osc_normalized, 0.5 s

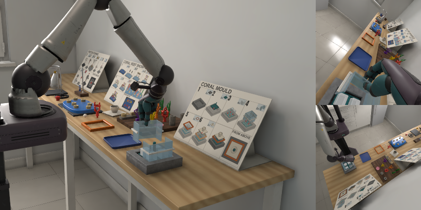R 496 33 148, 0 0 -100, 9 100 0, 0, tips 15 39 124, 24 53 125, 6 53 126, -10 43 56, -22 42 51. Base. Camera -187 -1133 573, 52 82 -25, 85 -53 3

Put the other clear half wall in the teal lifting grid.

[0.003, -0.004, -0.018, 0.000, 0.000, 0.000, 1.00, 0.000, 0.000, 0.000, 0.000, 0.000, 0.000, 0.000, 0.000, 0.000, 0.000, 0.000, 0.000, 0.000, 0.000, 0.000, 0.000, 0.000, 0.000]
